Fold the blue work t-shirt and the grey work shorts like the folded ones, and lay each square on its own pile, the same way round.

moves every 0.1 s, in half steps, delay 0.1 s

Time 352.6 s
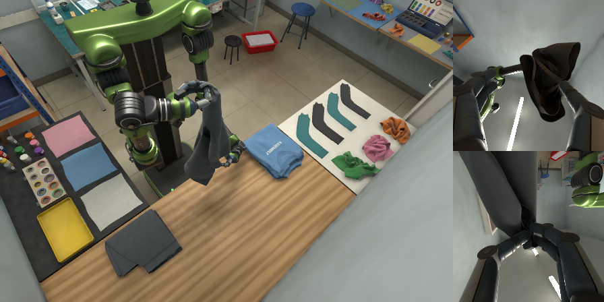C558 R498637385555520581418500557000t500494642i512511646m488510646e442709369 L509782412422450462553482417103t500561646i512440647m488441647e491779509

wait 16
L498498501t500501500
L496496499t500496500i500503500m500503500
L491492496t500498500i500502500m500502500
L486490496t500495500i500504500m500504500
L481486493t500487501i500510501m500510501
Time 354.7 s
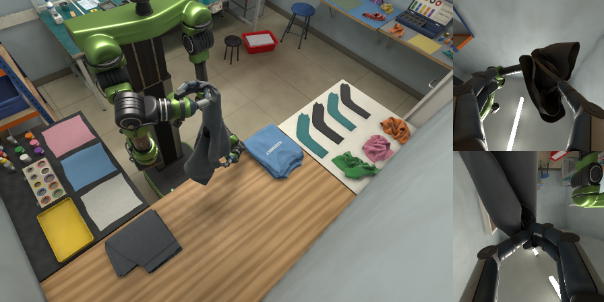C558 R498637385555520581418500557000t500494642i512511646m488510646e442709369 L508781412422450462553482417099t500559646i512442647m488442647e491779509

L477482492t500499500i500501500m500501500
L474480491t500495500i500505500m500505500
L472480489t500503499i500498499m500498499
L472480489t500497500i500502500m500502500
L471480487t500500499i500501500m500501500
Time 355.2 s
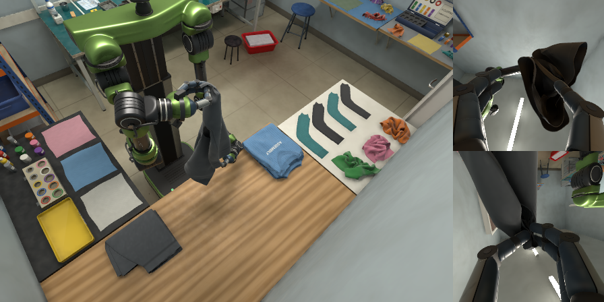C558 R498637385555520581418500557000t500494642i512511646m488510646e442709369 L504778410422450462553482417086t500552646i512448647m488448647e489779511

L472480489t500497500i500503500m500503500
L471480487t500500499m500502500
L472480489t500496500i500502500m500502500
L471480487t500501500i500501500m500501500
L472480489t500501500m500500499
